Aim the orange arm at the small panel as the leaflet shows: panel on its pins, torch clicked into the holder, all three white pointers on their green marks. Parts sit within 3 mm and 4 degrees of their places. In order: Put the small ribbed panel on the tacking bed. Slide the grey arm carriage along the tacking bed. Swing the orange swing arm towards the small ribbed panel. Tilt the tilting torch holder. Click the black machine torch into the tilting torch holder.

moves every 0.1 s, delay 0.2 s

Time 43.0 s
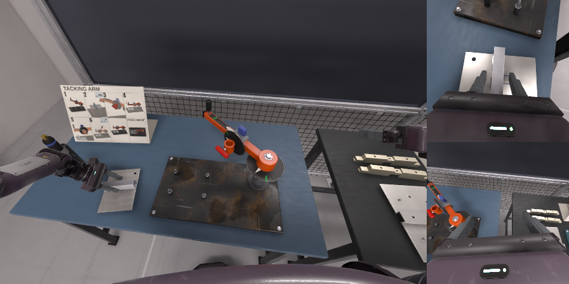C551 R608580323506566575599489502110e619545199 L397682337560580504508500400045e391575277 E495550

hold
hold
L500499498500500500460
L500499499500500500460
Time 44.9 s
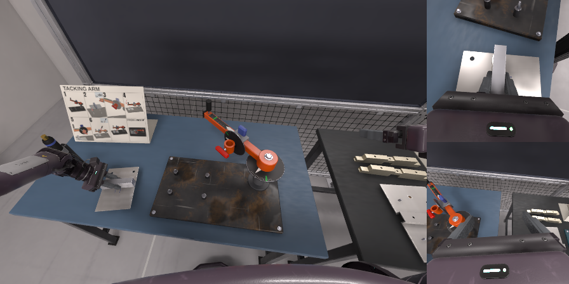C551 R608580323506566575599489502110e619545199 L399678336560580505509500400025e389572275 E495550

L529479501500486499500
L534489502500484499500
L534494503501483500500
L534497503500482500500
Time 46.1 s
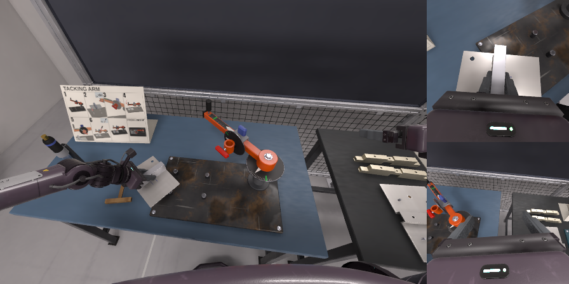C551 R607580323506566575599489502110e619545199 L438666340541580544573500432025e375565258 E495550

L532498500500483500500
L532497501501483500500
L532497500501483500500e518512523
L532497500500483499500
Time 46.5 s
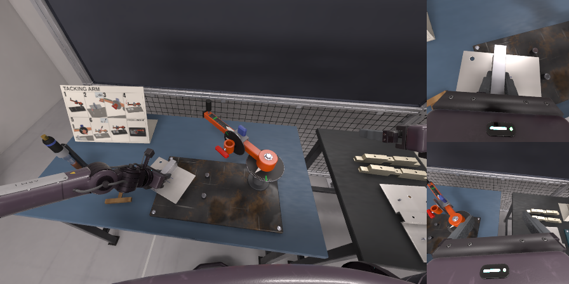C551 R607580323506566575599489502110e619545199 L452665341527580553589500454025e379569264 E495550

L531499500500484499500
L527505499500486500500
L522511499500488500500
L512513499500493500500
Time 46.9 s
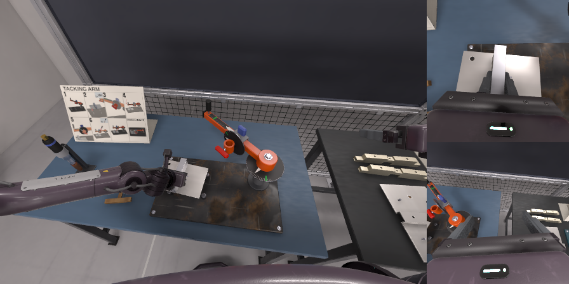C551 R607580323506566575599489501110e619545199 L467665342513580559598500478025e388576274 E495550

L503511498
L498506498
hold
hold
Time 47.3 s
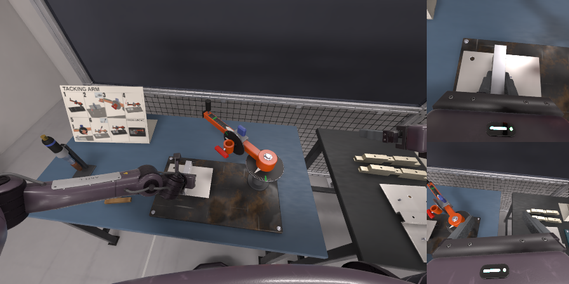C551 R607580323506566575599489502110e619545199 L471671342507580559599500487025e396582278 E495550

hold
hold
L499503500501499499500
L499507500
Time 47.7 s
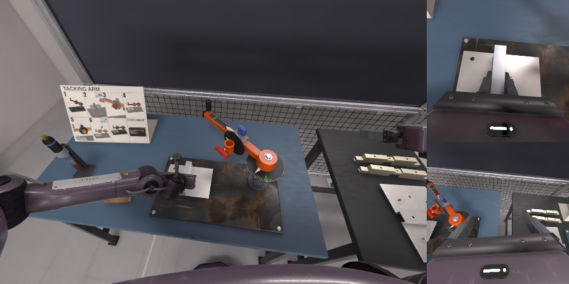C551 R607580323506566575599489501110e619545199 L471672342508580559599500487025e396583278 E495550

L499509498501500500500
L499508498
L499508498
L500506498
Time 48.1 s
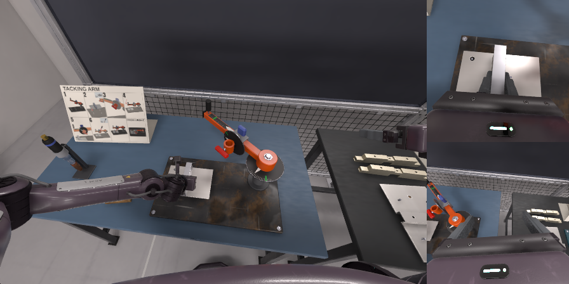C551 R607580323506566575599489502110e619545199 L471675342508579560599500487025e397584278 E495550

L499503498
hold
hold
hold
hold
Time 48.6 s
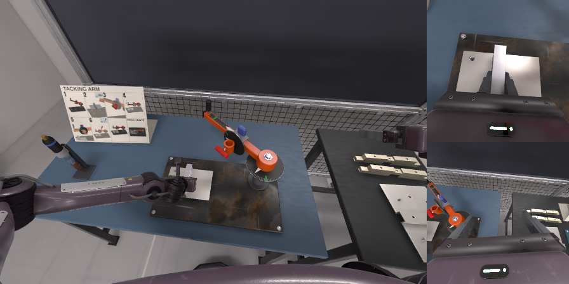C551 R607580323506566575599489502110e619545199 L471678342508579560599500487025e398585279 E495550

L499500499500500500510
hold
hold
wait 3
L499494497500500499505
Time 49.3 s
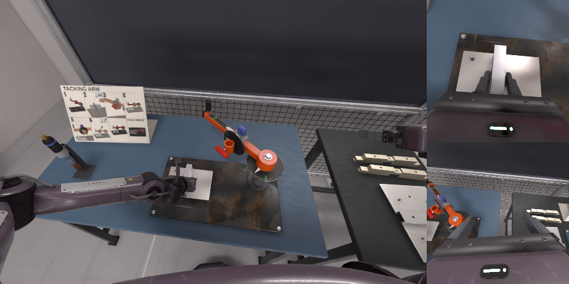C551 R607580323506566575599489502110e619545199 L471678342508579560599500487035e398585279 E495550

L499483493
L500470491501501500507
L504459491500502500500
L514457500500505500503
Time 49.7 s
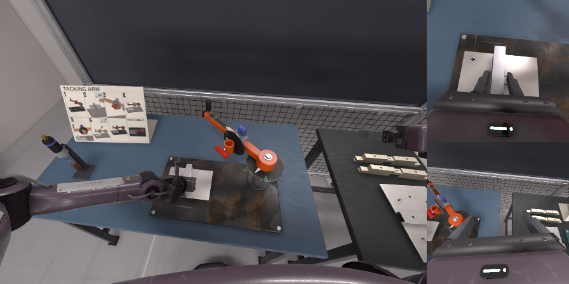C551 R607580323506566575599489502110e619545199 L471675341508579560599499487040e396584278 E495550

L526463512500510500500
L535469521500513500500
L538472524500514501500e523491524
L538472523500514500504e524488524
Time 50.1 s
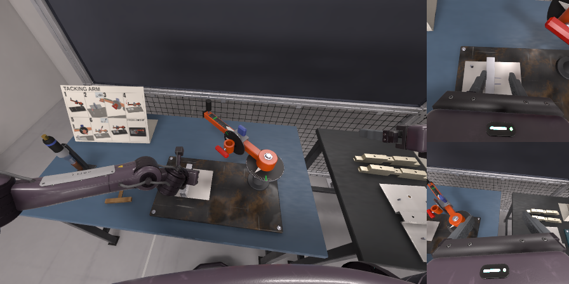C551 R607580323506566575599489502110e619545200 L478657342514579560598499478050e395579279 E495550

L537472522500514500500
L536472521500514500500
L536471522500513499500
L536472522500513499505
